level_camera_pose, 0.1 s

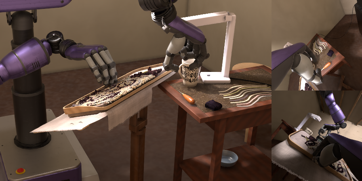R -99 795 1800, 54 75 -38, 62 -66 -43, 0, tips 27 69 217, 38 94 219, 8 95 219, -22 92 212, -48 94 191. L 201 635 1553, -6 98 16, -94 0 -35, 24, tips 29 -47 196, 29 -117 198, 11 -76 130, -17 -70 116, -37 -68 104. Camera 781, 1 43 91, 100 -2 0
R475699700554575462562434457000t500500500i500500500m500500500r500500500l500500500 L550659638494598516406500465024t500500500i500500500m500500500r500500500l500500500

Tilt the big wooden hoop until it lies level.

R476698700554576463562435457000t506547477i497473488m500487494r501496498 Lt500501500i500499499r500499500l501500500
